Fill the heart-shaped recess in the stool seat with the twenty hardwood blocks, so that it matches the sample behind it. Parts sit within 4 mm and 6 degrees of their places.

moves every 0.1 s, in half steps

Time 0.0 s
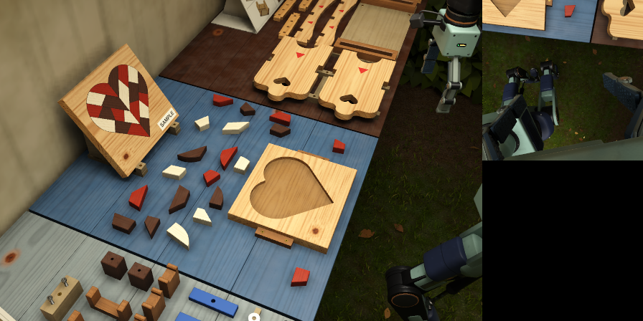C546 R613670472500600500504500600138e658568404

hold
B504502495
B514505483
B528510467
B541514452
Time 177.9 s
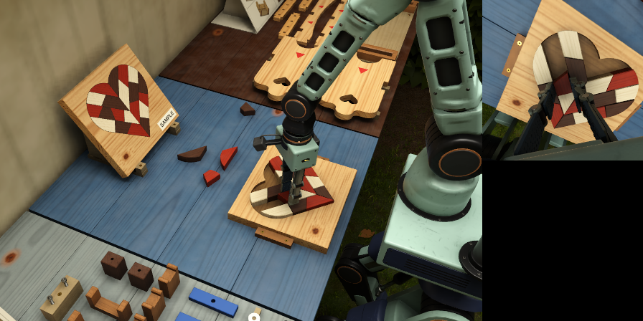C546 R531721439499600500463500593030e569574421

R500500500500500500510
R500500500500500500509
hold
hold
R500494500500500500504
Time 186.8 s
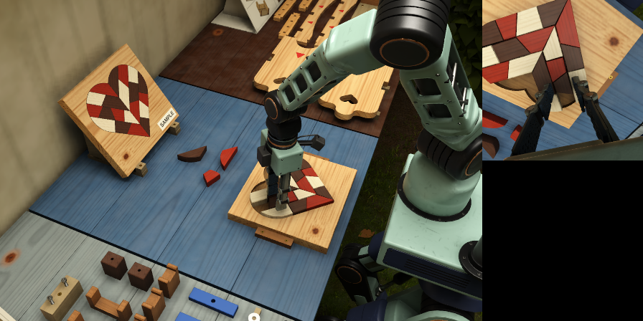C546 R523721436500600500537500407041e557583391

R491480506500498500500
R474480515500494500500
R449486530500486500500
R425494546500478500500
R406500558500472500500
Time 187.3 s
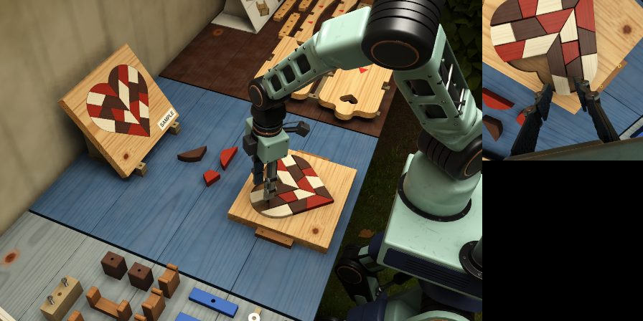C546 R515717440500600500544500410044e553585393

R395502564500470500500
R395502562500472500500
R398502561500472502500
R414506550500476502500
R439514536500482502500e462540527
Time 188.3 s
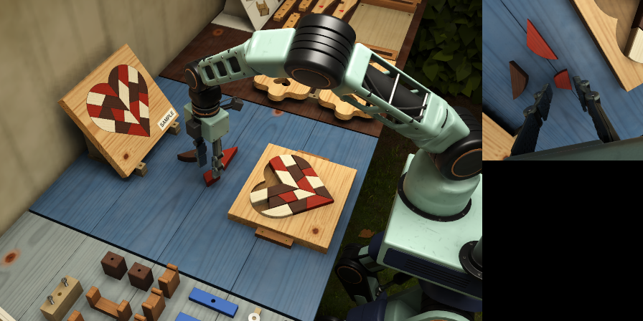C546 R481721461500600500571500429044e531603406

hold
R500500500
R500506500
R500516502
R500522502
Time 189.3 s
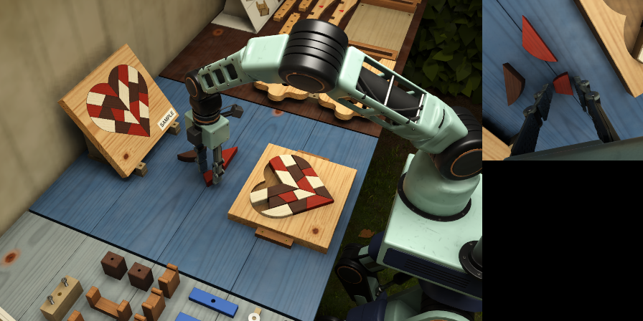C546 R481727461500600500571500429044e529606407

R500500500500500500481
hold
hold
hold
hold
hold
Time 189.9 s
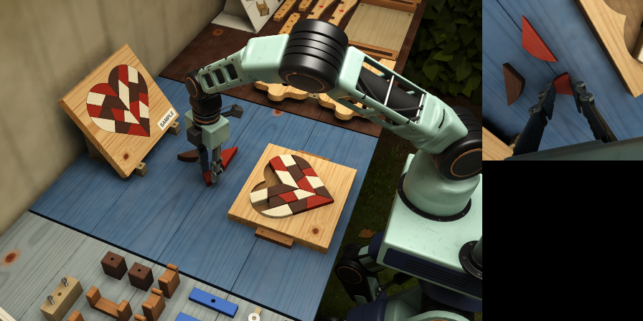C546 R481727461500600500571500429030e529606407

R500494500500500500493
R500486500500498500504
R503478496500490500500
R510474492500478500500
R518472483500458500500
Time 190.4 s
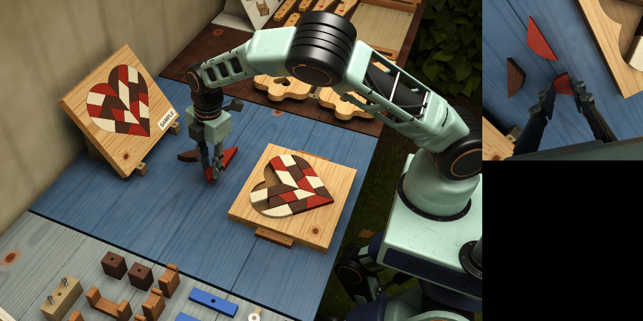C546 R483722460500600500579500438030e531603407

R528472475500434500500
R533472468500418500500
R537474467500410498500
R540476465498404498500
R540480463498402498500e547458508
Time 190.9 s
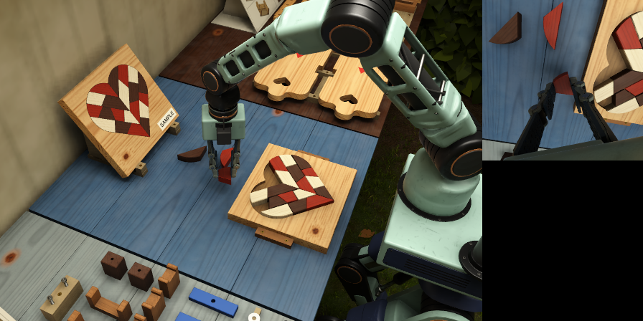C546 R491715452500600500600500506030e544589408

R540486465500404500500e546464505
R540494463500404500500
R540496465500406498500
R540498465500406498500
R540500463498402498500
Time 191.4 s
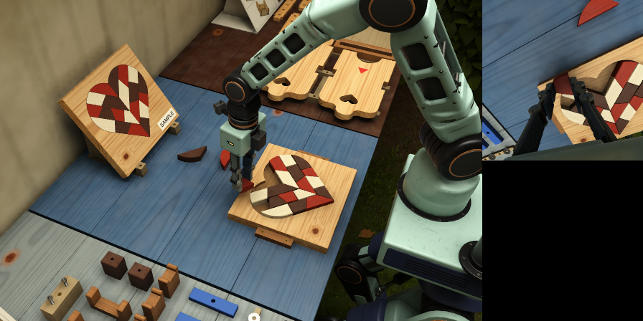C546 R503713441499600501549500587030e556580411

R540500465498404500500
R537500467500408500500
R535500468500412500500
R530504474500426498500
R522508482498448498500
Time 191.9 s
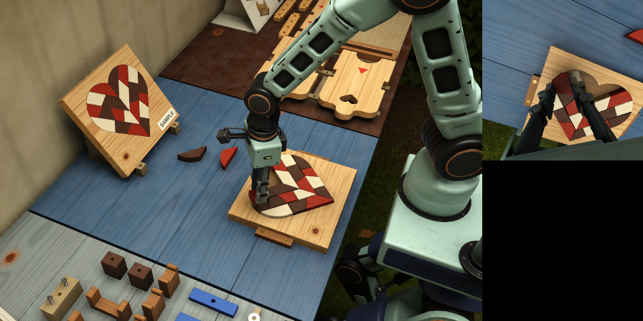C546 R513714433500600501473499596030e565576415

R513512488498470500500
R505512495500486500500
R502508498500496500500
hold
hold
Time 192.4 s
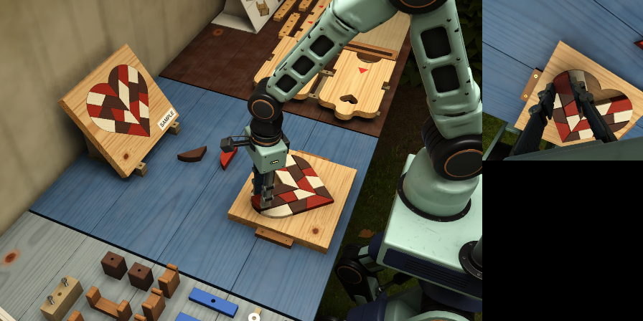C546 R514716432500600500463500593030e564576416

hold
R500502500
R500506500502500502500
R500510500
R502510498
R502510500
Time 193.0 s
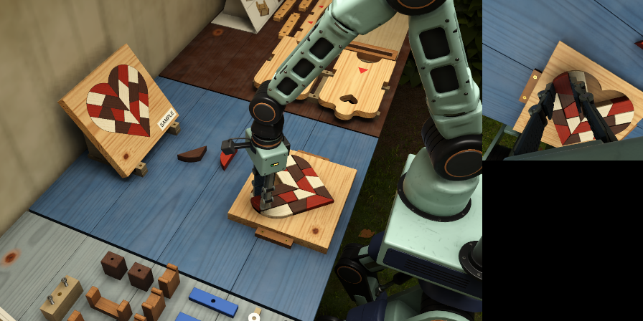C546 R514718432499600501463499593030e563576416

R502510500
R502508500
R504506501
R502506502
R500506502
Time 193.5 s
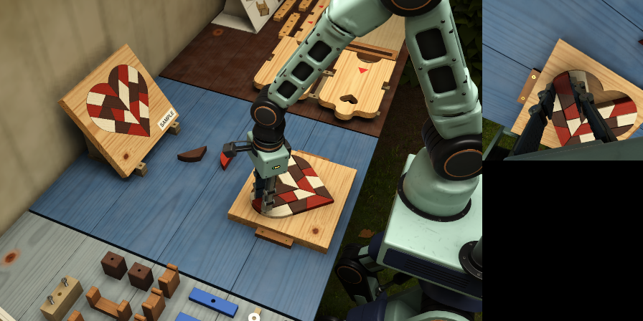C546 R515720432499600501463499593030e562577416

R500504500
R500504500
R500504500
R500504500
hold
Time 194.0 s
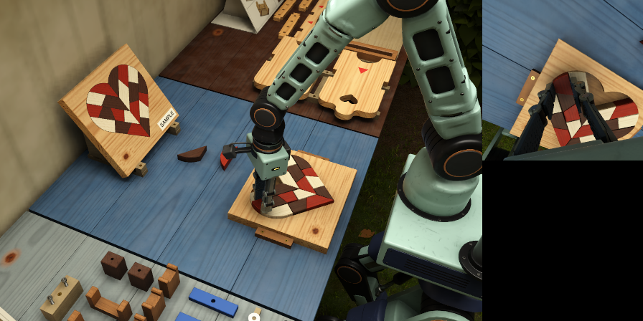C546 R515721432499600501463499593030e561578416

hold
hold
R500498500500500500510
R500500500500500500509
R500500500
hold
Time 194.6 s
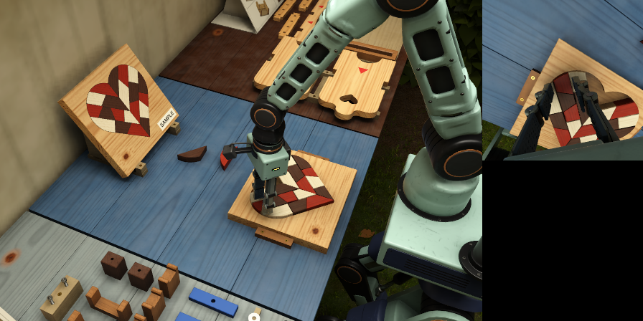C546 R515721432499600501463499593040e561578416

R500494502500500500504
R500484502
R492480509
R479480522
R458486544500498500500
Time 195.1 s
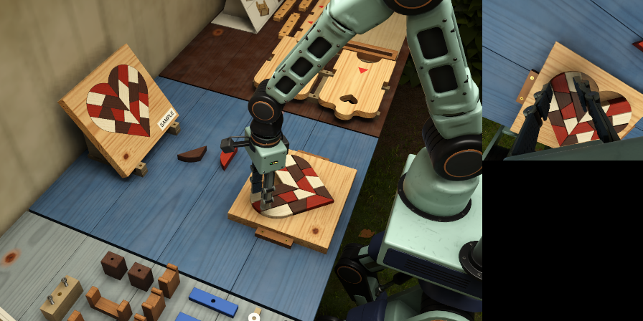C546 R513718434498600501463499593044e563577417

R437494569e456524524
R421500586498496498500e440536533
R413502594
R410502598500496500500
R410500598502496502500
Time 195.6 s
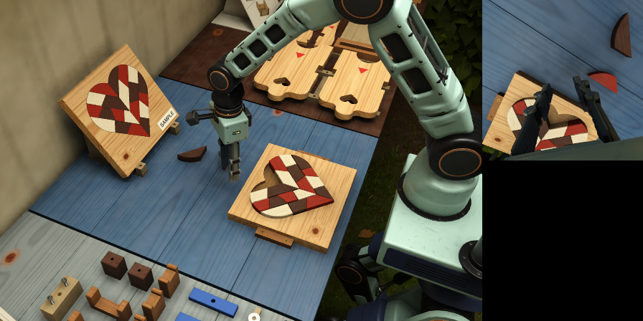C546 R494717455500600499461501592044e548587427

R411500596502496502500
R418502589502496502500
R431508576502496502500
R450516555
R469520530
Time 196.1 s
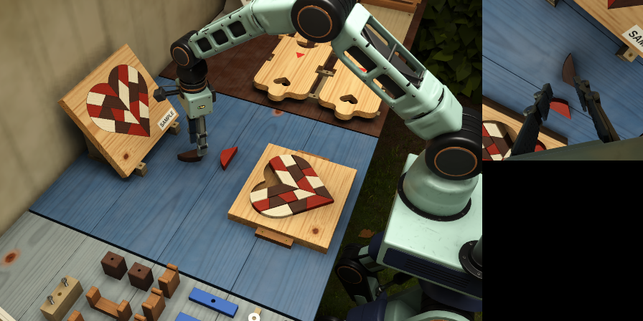C546 R472718479500600500457500590044e535603439

R485518513
R495510503
R500504500500500500500
hold
hold
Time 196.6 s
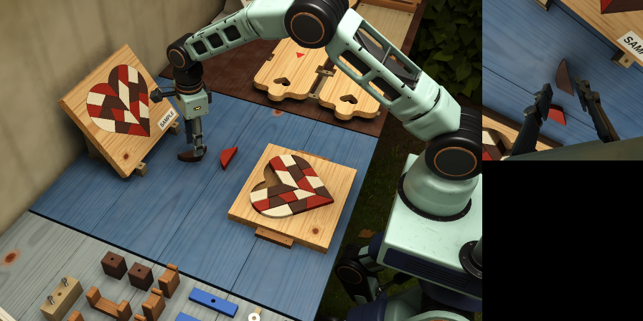C546 R470721481500600500457500590044e534606441

R500512500
R502522500
R502526500
R500522500
R500516500500498500500
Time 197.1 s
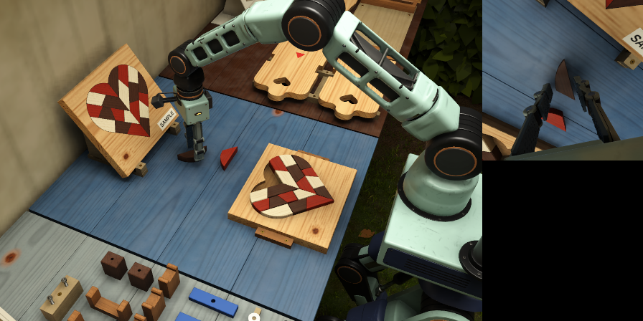C546 R470726481500600500457500590044e532608441

R500510500
hold
R500502500500500500481
hold
hold
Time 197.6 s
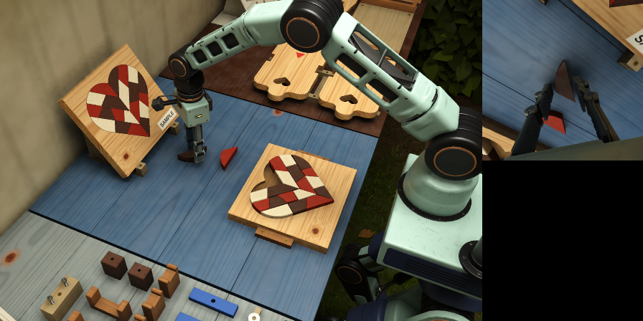C546 R470727481500600500456500590037e532609442

hold
hold
hold
R500498500500500500494
R500486500500502500500
R504474499500504500500
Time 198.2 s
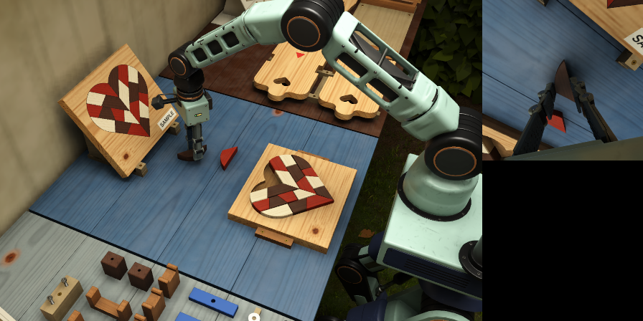C546 R470725481500600500457500590030e532608441

R516464491500516500500
R534460485500532500500e521458470
R557460473500554500500
R579462463500574500500
R592472458498586498500
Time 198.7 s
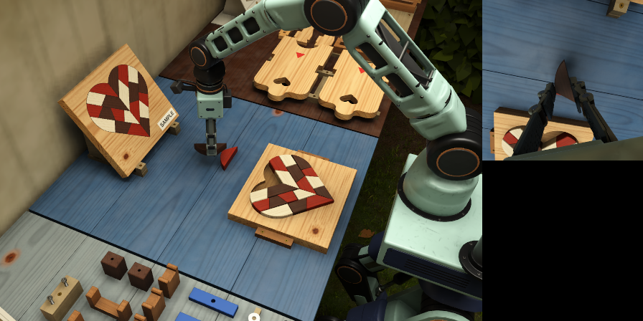C546 R482716475499600500495500600030e541595433

R599480455498594498500
R602490454498598498500
R602496454498598498500
R594500458498590498500
R588502461498582498500e535474458
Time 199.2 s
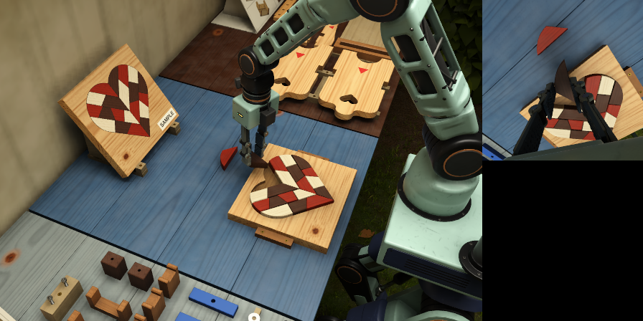C546 R511713462498600500579501561030e555581420

R568506469498564498500e523484468
R543512480500542498500
R520514492500522498500
R507510497500508498500
R500506500
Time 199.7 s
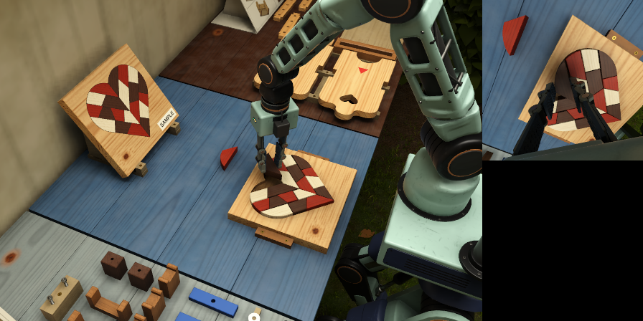C546 R520716459499600501593500537030e558579415

R500502500
hold
hold
hold
R500504502
R500510502
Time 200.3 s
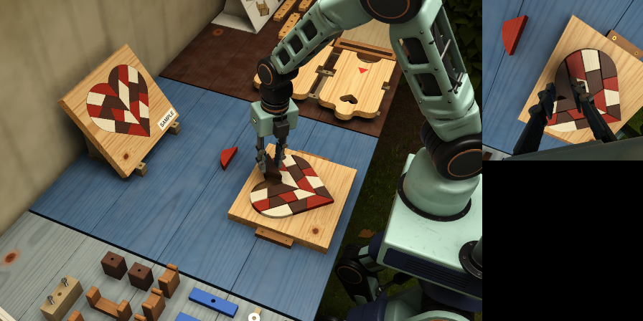C546 R520716459499600501593500537030e557579415

R500512502
R500510500
R500508500
R502508498
R503508496
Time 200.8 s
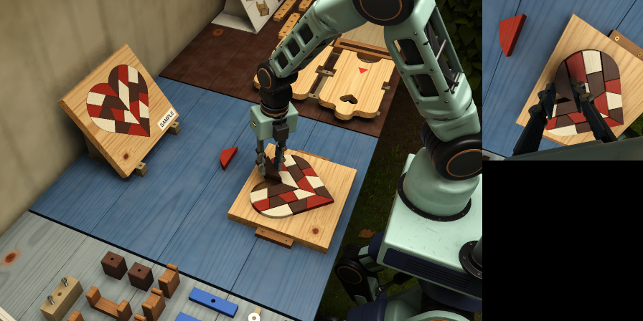C546 R520719459500600501593500537030e555581416

R503508496
R502506498
R502506500
R502504500
hold
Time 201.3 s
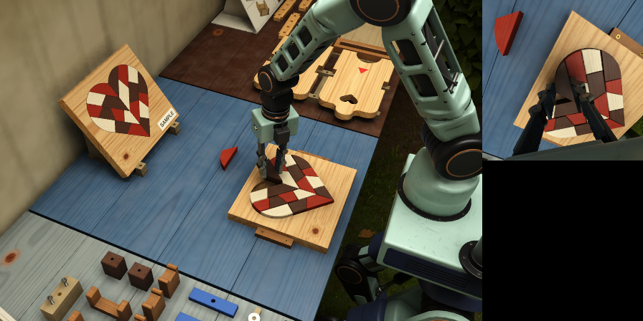C546 R520721458499600501593500537030e554581417

R500500500
hold
hold
R500500500502500500510
R500500500502500500509
R500500500500500500500
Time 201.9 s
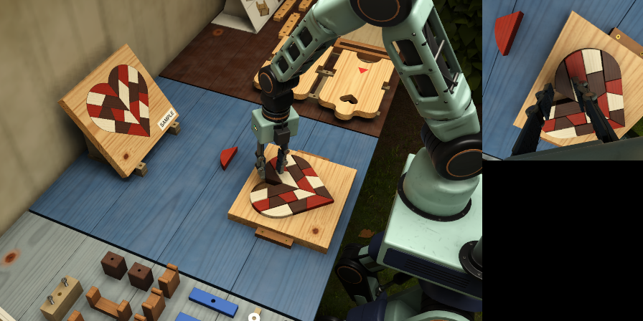C546 R520721458499600501593500537040e554581416

hold
R500496500500500500504
R500486500
R493478507500508500500
R476480517500520500500
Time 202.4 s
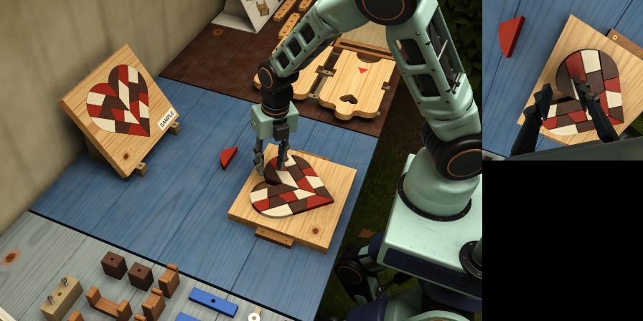C546 R519718459499600501594500533044e556580416

R452486535498534500500
R429494555498554500500
R414500568500568500500
R405504572500574500500
R418508563500564500500
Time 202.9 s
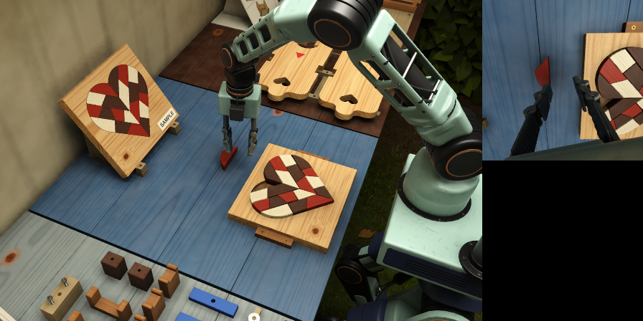C546 R501717473501600500599499484044e541592417

R439514547500548502500
R463518529500530502500
R483518515
R493514503502504502500
R500506500
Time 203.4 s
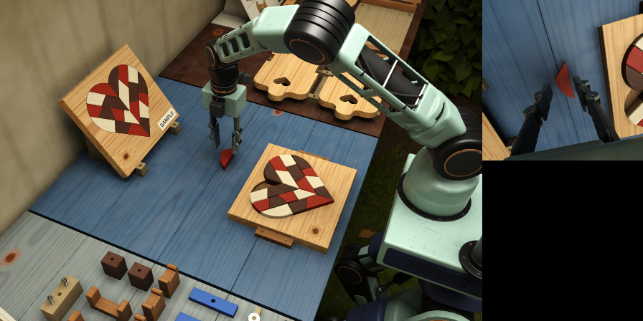C546 R491721480501600500591499459044e532602421

hold
hold
hold
R500510500
R500520502
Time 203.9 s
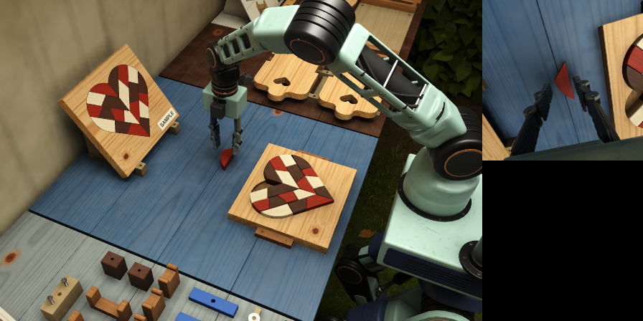C546 R491722481500600500591500460044e532602421

R500524502
R500520500
R500514500
R500510500
hold
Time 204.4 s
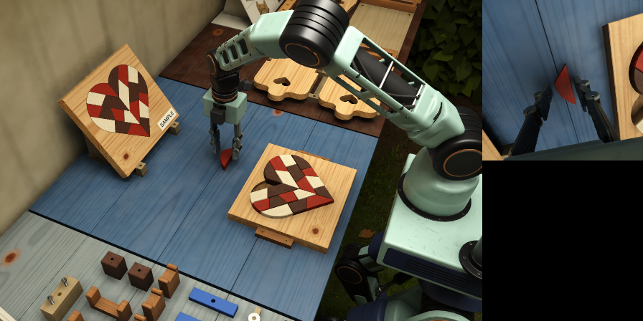C546 R491726481500600500591500460044e530604422

R500502500500500500481
hold
hold
hold
R500498500
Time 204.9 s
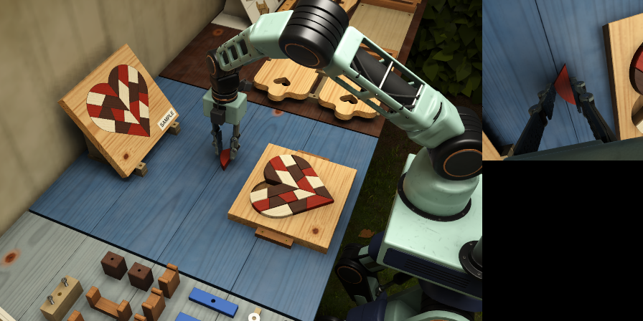C546 R491727481500600500591500460030e530604422

R502486498
R505472495500502500494
R514462482500514500500e516476473
R528458463500528500500e525466456
R550460435500546500500e540452437
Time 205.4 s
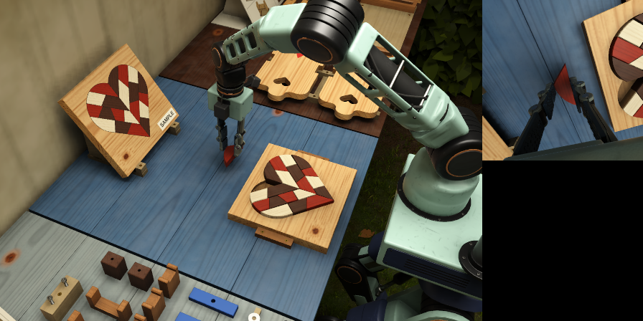C546 R496718475499600500584501446030e535599416

R567464414500562500500e551446423
R573474403498570498500e558452418
R575488405498570498500e557462424
R558502426498554498500
R538510453498536498500
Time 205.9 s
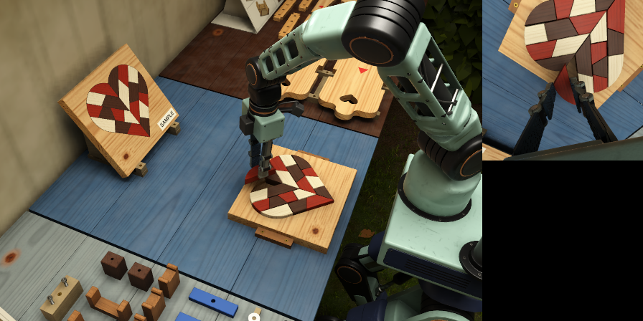C546 R513714454498600501545501411030e549586398

R519514475498520498500
R506512491
hold
hold
hold
R500500500
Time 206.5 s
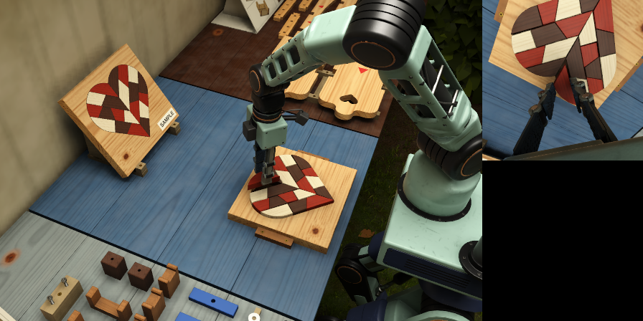C546 R515716450499600500537500407030e550587396

R500504500500502498500
R500508500
R498512500
R498512500
R500510500
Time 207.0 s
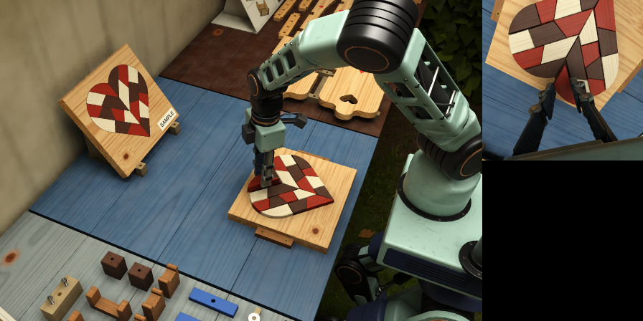C546 R515719450500600500536500407030e548588396

R504506499
R506504499
R506504499
R506504501
R508502502
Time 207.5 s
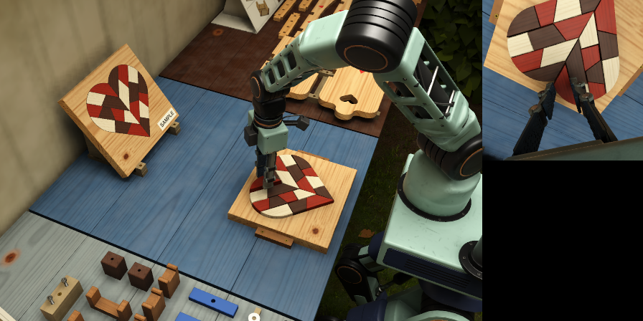C546 R516720450500600500537500407030e547588396

R506502499
R502504498
R500506500
R500506500
hold
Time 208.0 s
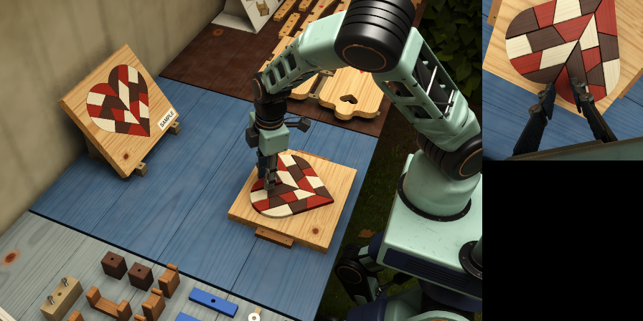C546 R517721450500600500536500407030e547588396

hold
R500500500500500500510
R500500500500500500509
hold
hold
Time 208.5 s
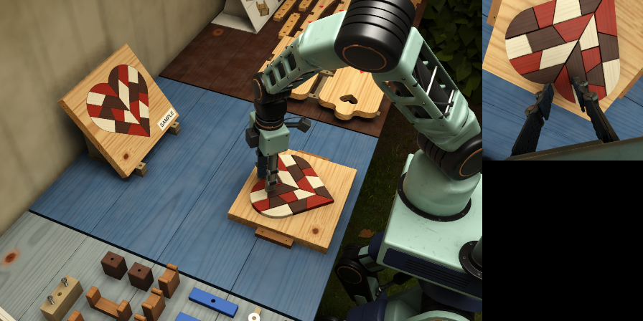C546 R517721450500600500536500407040e547588396

hold
R500496500
R500490502500500500540
R505472507500500500540
R512454513500500500540
R522438523500500500540
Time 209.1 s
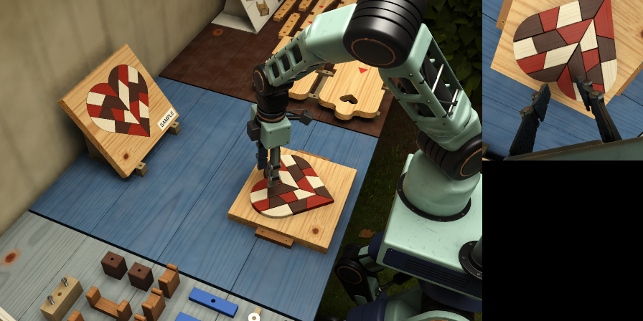C546 R518715452500600500537500407058e551585396

R532428533500500500540
R540422543500500500540
R544424546500500498540e551470512
R542430545500500498538e544476513
R538440543e538480514
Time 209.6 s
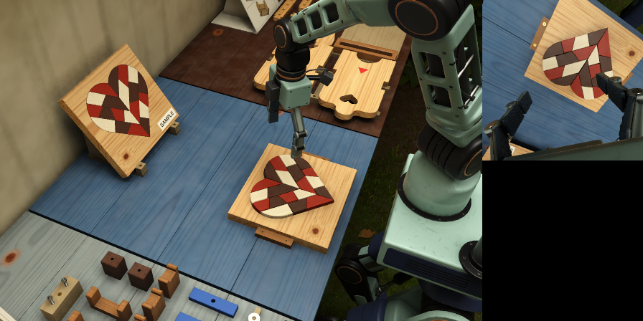C546 R527697462500600500537500407121e566576400

R530458535
R520478522
R512490513
hold
hold
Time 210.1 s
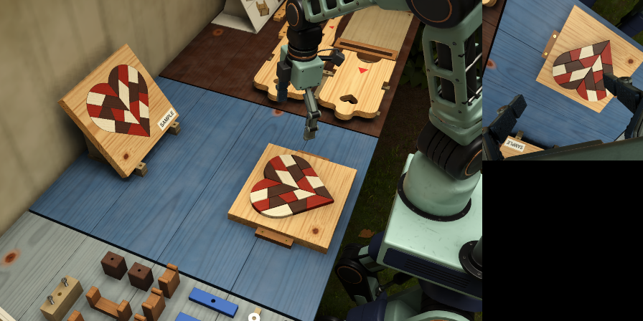C546 R533689468500600500536500407138e570574402

hold
hold
hold
hold
hold
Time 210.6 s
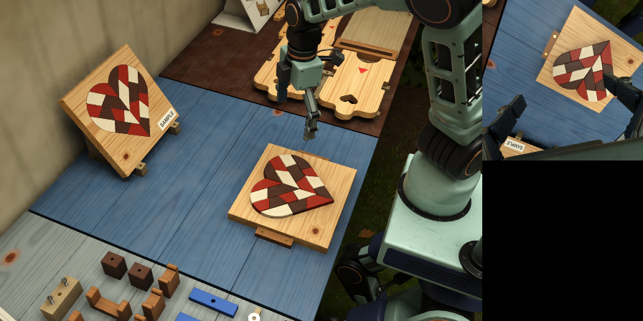C546 R533689468500600500536500407138e570574402

hold
hold
hold
hold
hold
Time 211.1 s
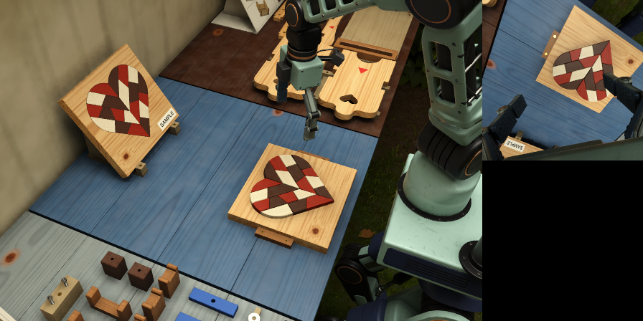C546 R533689468500600500536500407138e570574402

done
